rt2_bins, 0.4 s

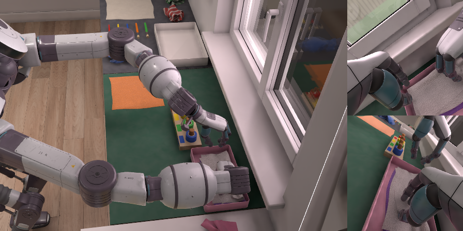R 960 -271 42, 1 7 -100, 11 99 7, 23, tips 21 36 154, 30 79 155, 6 80 155. L 954 -108 113, 14 0 -99, -99 0 -14, 19, tips 22 -38 153, 30 -78 155, 6 -78 155. Base. Camera 675 -1175 1287, 7 72 -69, 100 -6 4

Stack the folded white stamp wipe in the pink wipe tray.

0 131 128 118 126 127 128 206 128 128 128 128 128 128 128 128 128 128 128 128 128 128 128 213 128 128 128 128 128 128 128 128 128 128 128 128
